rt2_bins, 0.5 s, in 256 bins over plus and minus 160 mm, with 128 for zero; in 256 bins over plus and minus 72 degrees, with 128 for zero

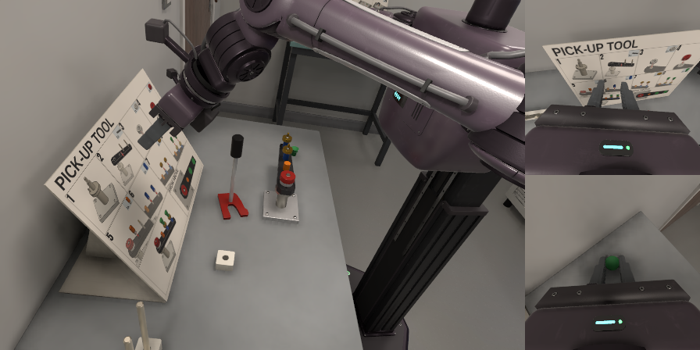R 688 -347 21, 45 -41 -79, -67 -75 0, 22. L 649 141 282, 57 -21 -79, -35 -94 0, 30. Base. Camera 569 608 584, -18 -77 -62, -98 11 14

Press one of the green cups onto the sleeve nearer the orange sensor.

0 119 148 148 128 128 130 255 128 128 128 128 128 128 186 128 128 128
